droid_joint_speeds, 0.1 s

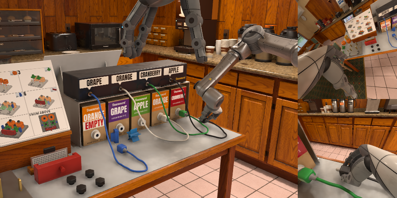R joints 83 69 -116 101 -126 82 12, 556 -514 37, 51 -26 -82, -46 -89 0, 24, tips 15 29 134, 26 69 135, 6 69 135, -11 44 68. L joints 7 98 44 117 102 -100 35, 431 491 508, 0 0 -100, -100 0 0, 104, tips 9 10 133, 25 -112 135, 7 -113 135, -11 -113 131. Torso joints 703. Base. Camera 260 997 580, 36 -89 -28, -93 -38 2

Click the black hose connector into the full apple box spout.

[0.45, 0.22, -0.08, 0.33, 0.31, 0.17, -0.07, 0.91, -0.009, -0.007, -0.001, 0.000, 0.000, 0.000, 0.000, 0.000, 0.000, 0.000, 0.000, 0.000, -0.01, -0.01, -0.01, 0.01, -0.01, 0.01, 0.00, 0.00, 0.000, 0.000, 0.000, 0.000, 0.000, 0.000, 0.000, 0.000, 0.000, 0.000, 0.000, 0.000, 0.004, 0.000, 0.000, 0.00]
